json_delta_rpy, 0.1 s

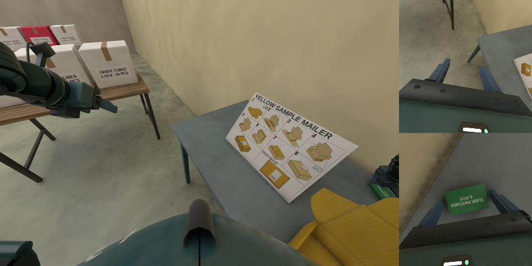R 344 -768 18, -8 -36 -93, -98 21 1, 108. L 443 291 362, 66 1 -75, 1 -100 0, 70. Base. Head 0 43. Camera 112 0 574, 73 0 -68, 0 -100 0

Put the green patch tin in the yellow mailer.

{"right": {"position": {"x": 0.1, "y": -0.2, "z": 0.3}, "grip": 0.91}}
